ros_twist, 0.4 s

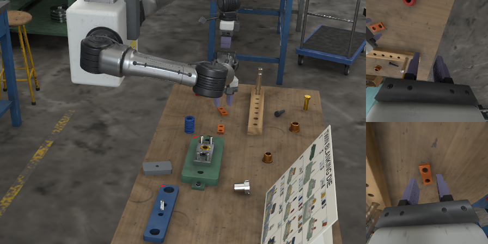R 439 67 46, 0 0 -100, -90 -43 0, 40. L 424 277 208, 0 0 -100, 0 100 0, 34. Base. Camera 547 -1825 1003, -12 87 -49, 99 15 3

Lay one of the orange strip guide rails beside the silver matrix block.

right_twist: {linear: {x: 0.005, y: 0.002, z: -0.048}, angular: {x: 0.01, y: -0.01, z: -0.02}}
right_gripper: {position: 0.040}
left_twist: {linear: {x: 0.000, y: 0.000, z: 0.000}, angular: {x: 0.00, y: 0.00, z: 0.00}}
left_gripper: {position: 0.034}
cmd_vel: {linear: {x: 0.000, y: 0.000}, angular: {z: 0.000}}
